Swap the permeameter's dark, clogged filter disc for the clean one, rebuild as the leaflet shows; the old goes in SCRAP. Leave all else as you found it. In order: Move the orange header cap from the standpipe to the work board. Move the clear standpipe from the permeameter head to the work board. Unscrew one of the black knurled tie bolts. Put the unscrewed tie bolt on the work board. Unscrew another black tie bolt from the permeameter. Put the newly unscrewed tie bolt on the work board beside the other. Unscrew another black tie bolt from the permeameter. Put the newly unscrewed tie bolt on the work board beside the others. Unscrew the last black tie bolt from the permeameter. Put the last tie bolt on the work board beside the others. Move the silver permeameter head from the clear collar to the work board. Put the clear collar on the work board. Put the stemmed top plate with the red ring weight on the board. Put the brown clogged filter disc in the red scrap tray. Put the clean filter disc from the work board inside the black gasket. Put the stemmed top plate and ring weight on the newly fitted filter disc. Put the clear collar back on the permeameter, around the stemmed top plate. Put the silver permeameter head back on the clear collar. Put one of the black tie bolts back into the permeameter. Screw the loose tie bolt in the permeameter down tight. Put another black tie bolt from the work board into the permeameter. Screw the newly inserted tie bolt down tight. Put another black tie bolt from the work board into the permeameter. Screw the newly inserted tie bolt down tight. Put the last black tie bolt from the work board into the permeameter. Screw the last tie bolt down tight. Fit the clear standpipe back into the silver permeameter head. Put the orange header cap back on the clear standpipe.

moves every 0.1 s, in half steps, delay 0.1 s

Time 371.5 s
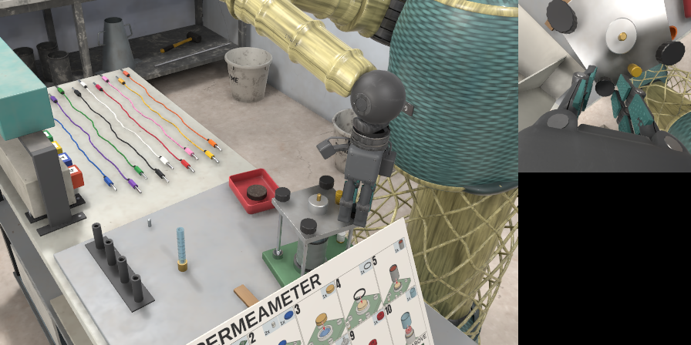C536 R550658439500600500526500596037e480575534

R502500498500398500500e490532498
R500500500500398500500e490532500
R500500502502398500500e490532498
R500500500502398500500e493532495
R500500498502398500500e492530497
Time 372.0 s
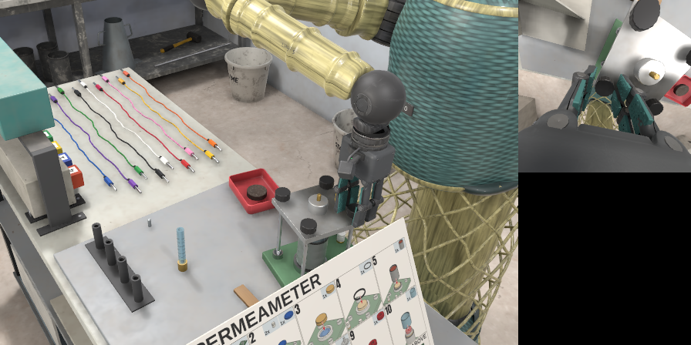C536 R550658439500600500435500576037e477584533

R500500500500398500500e494526499
R500500500500398500500e494528499
R500500500502398500500e494528497
R502502500502438500484
R502500500500518500500
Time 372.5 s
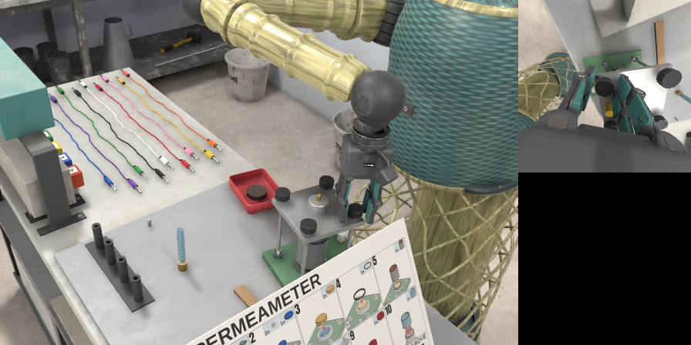C536 R550658439500600500400500493037e476592532

R502498500498578500500e504478503
R502498500498600500500e504478503
R502498500500604500500e506474501
R502498500500604500494e508470501
R502498500498604500500e508470503
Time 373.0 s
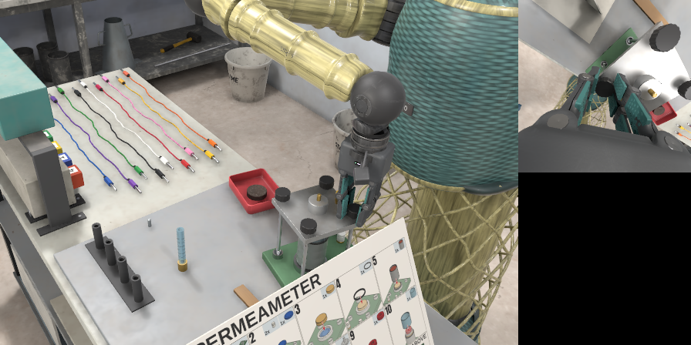C536 R550658439500600500422500563026e477588533

R502498500498602500500e510468502
R502498500498602500500e510466504
R502498500498602502500e510466504
R502498500498602502500
R502498500498602502500e514464500
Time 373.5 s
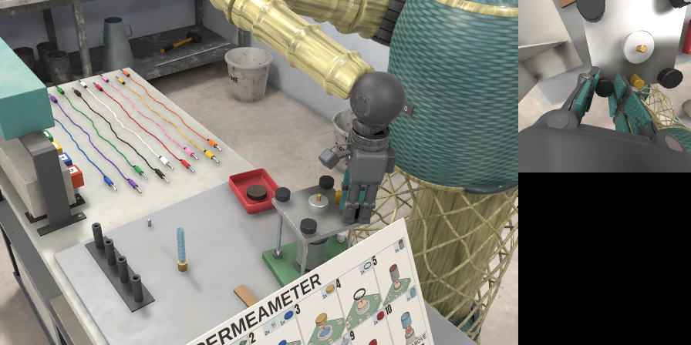C536 R550658439500600501509499600026e479579533

R502498500498602502500
R502498500498602502500e516460501
R502498500498602502500e516462501
R502498498498602502500e520458499
R502498498498602502500e525454498
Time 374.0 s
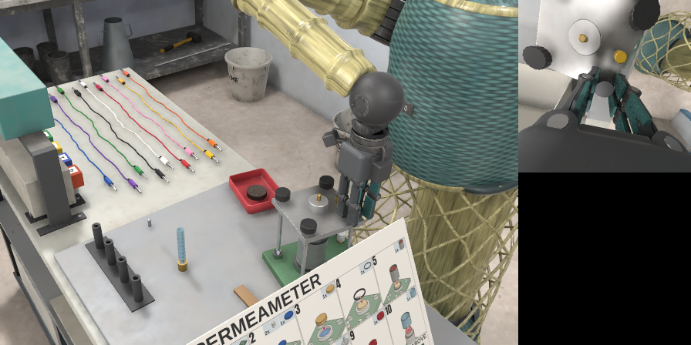C536 R550658439501600501587499549026e483569533

R500498498498604502500e526452501
R500498498500606502500e529448499
R500498500500608502500e533446498
R500498500500608502500e535446496
R500498500500606502500e539446495
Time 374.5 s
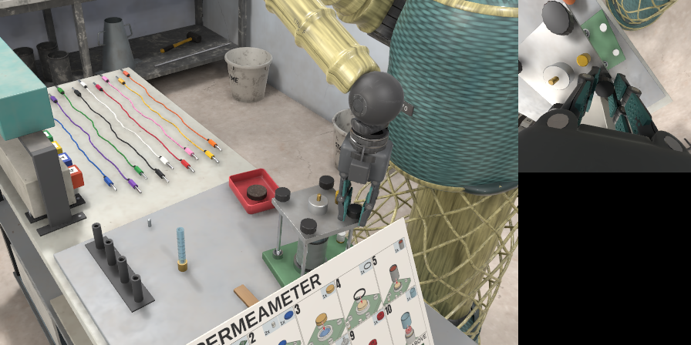C536 R550658439501600500588499452026e490556533

R500498500500606502500e544444493
R500498500500608502500e548442494
R500498500500610502500e556438491
R500498500500614502500e563436491
R500498500500616502500e569436490
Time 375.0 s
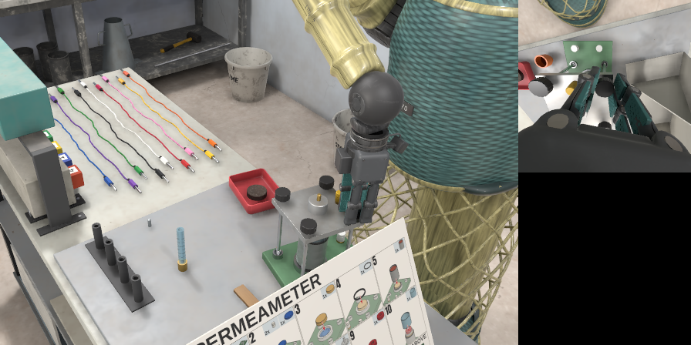C536 R550658439501600500504500400026e501541532

R500498500500616502500e575436487
R500498500500618502500e582438484
R500496500500588502500
R500496500502538502500
hold
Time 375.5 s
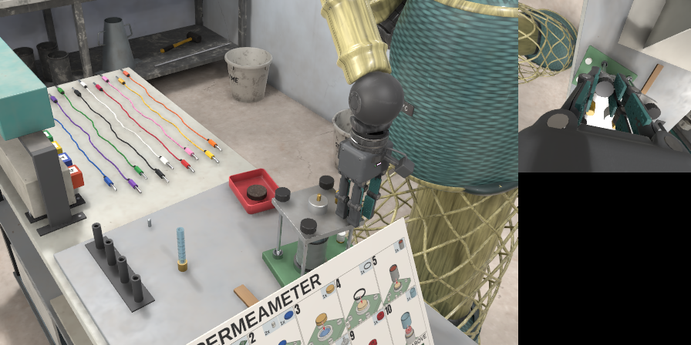C536 R550658438501600500421500438026e520526529

R500496502500500502500
hold
R500500500500500500500
hold
hold
hold
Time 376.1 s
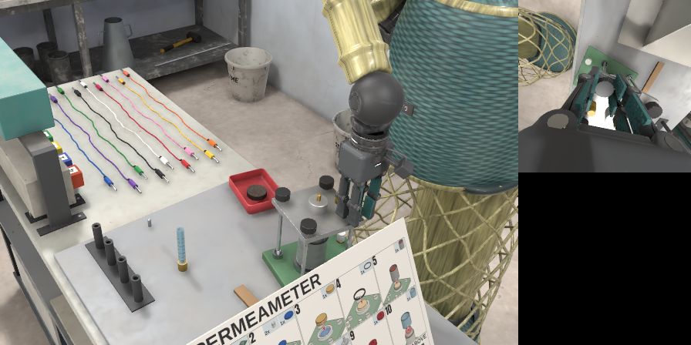C536 R550658438501600500420501440026e521525528

hold
R502498500500450502510e466522506
R502498500500400502500
R500498500500382500500e422560515
R500500500502382500500e423568513
R498500500502384500500e431566510
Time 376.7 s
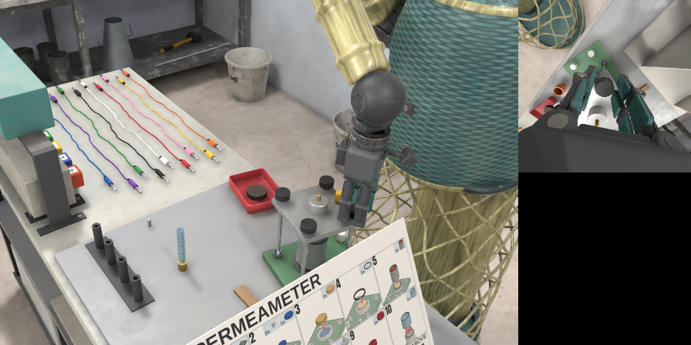C536 R550658439500600500468500405036e510533531

R500500500502388500500e440562508
R502500500502390500500
R500502500502392500500e457556505
R500500500502394500500
R500500500500394498500e463554504
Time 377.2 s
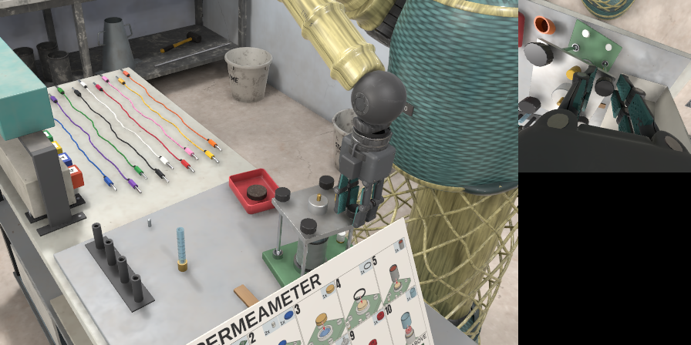C536 R550658439499600500568501427036e494550533

R502500500500394498500e463556504
R500502500502394500500e467552500
R500502500502394500500e474548499
R502500498500392500500e478544500
R500500500500392500500e480544501
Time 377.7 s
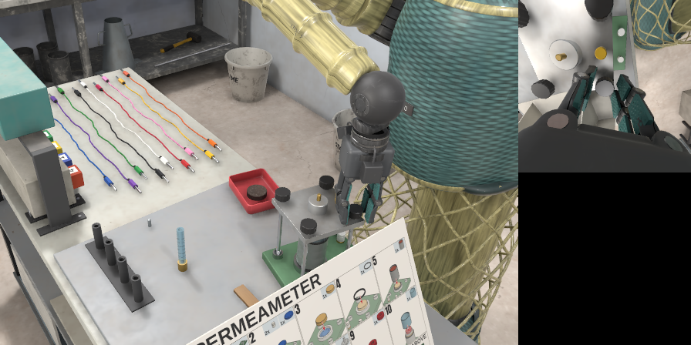C536 R550658439500600501598500519036e485564533

R500500500502396500500e480544499
R502500500502398500500
R502500500500398500500e486534500
R502500500500398500500e484540499
R500500500500398500500e486538500
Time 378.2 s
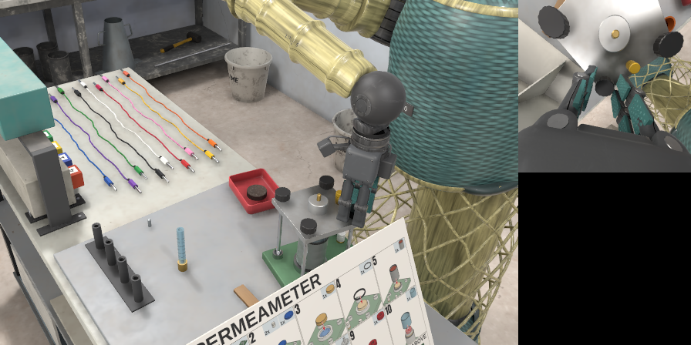C536 R550658439500600500537500593036e480575533

R498500500502398500500e490534496
R500502500502398500500e490532498
R502500500500398500500e492530499
R500500500500398500500e492530499
R500500500502398500500e492530497
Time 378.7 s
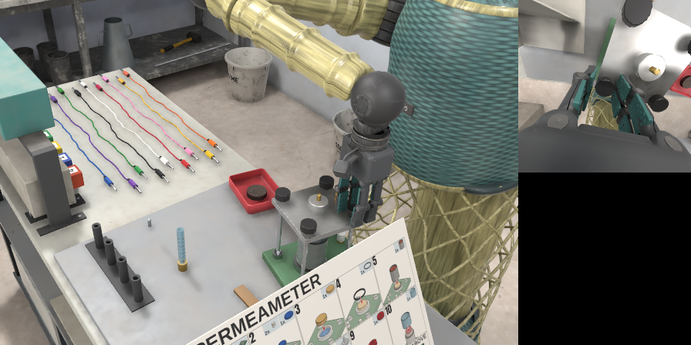C536 R550658439500600500444500583036e477585533

R500500500502398500500e495528495
R500500500500398500500e494528499
R500500500500398500500e494524501
R502502500502430500485
R502500498500510500500e500498500
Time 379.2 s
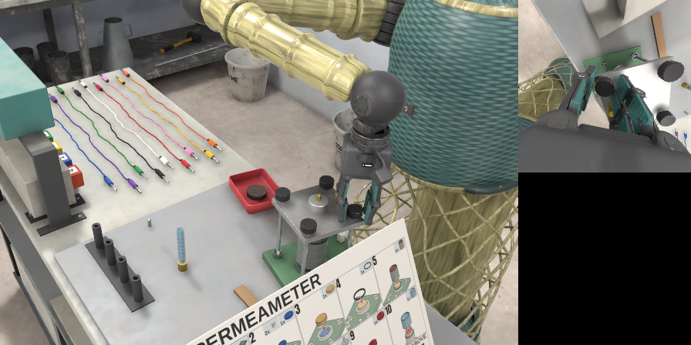C536 R550658439500600500400500500036e475592533

R500498498498576500500e504484501
R500498500498600500500e506476501
R500498500500604500500e506472503
R502498500500604500494e508470501
R502498500498602500500e508468503
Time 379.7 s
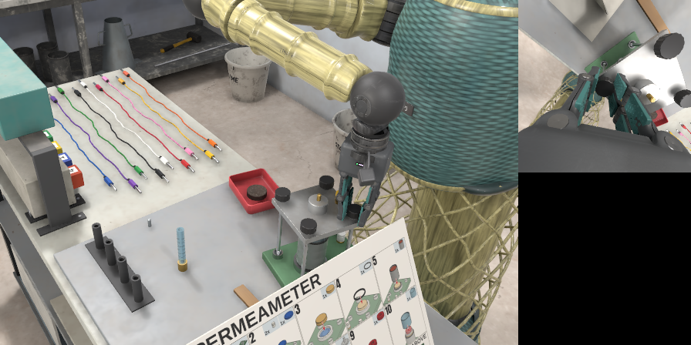C536 R550658439500600500416500554026e476588533

R502498500498602500500e510466502
R500498500498602502500e510468502
R500498500498602502500e510470502
R500498500498602500500
R500498500498602500500e514460502
